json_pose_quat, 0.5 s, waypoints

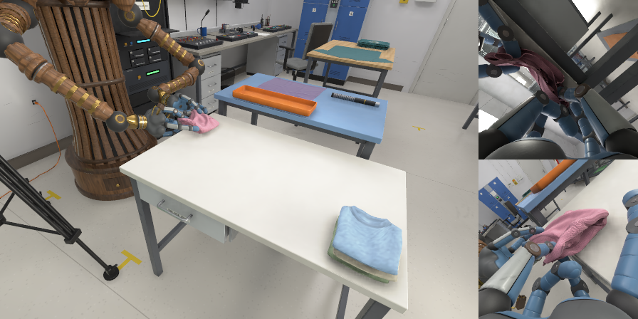R 745 194 717, 4 97 -24, 20 -25 -95, 1, tips 0 -14 181, 139 0 161, 0 6 175, 26 0 113. L 703 294 715, 92 37 -14, -13 -5 -99, 2, tips 0 4 175, -26 0 113, -1 -18 181, -52 0 179. Base. Camera 1686 -264 1231, -62 54 -57, 62 78 6
{"right": {"position": [0.745, 0.194, 0.717], "rotation": [0.610, -0.786, -0.067, -0.077], "gripper": 0.001, "thumb": [0.000, -0.014, 0.181], "index": [0.139, 0.000, 0.161], "middle": [0.000, 0.006, 0.175], "ring": [0.026, 0.000, 0.113]}, "left": {"position": [0.703, 0.294, 0.715], "rotation": [0.544, -0.623, 0.424, -0.368], "gripper": 0.002, "thumb": [0.000, 0.004, 0.175], "index": [-0.026, 0.000, 0.113], "middle": [-0.001, -0.018, 0.181], "ring": [-0.052, 0.000, 0.179]}, "base": [0.000, 0.000, 0.000]}

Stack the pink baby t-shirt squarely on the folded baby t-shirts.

{"right": {"position": [0.749, 0.195, 0.738], "rotation": [0.606, -0.789, -0.065, -0.079], "gripper": 0.000, "thumb": [0.000, -0.001, 0.173], "middle": [0.000, 0.001, 0.172], "ring": [0.026, 0.000, 0.114]}, "left": {"position": [0.706, 0.295, 0.737], "rotation": [0.546, -0.621, 0.430, -0.362], "gripper": 0.000, "thumb": [0.000, 0.001, 0.173], "index": [-0.026, 0.000, 0.114], "middle": [0.000, -0.004, 0.174], "ring": [-0.053, 0.000, 0.179]}}
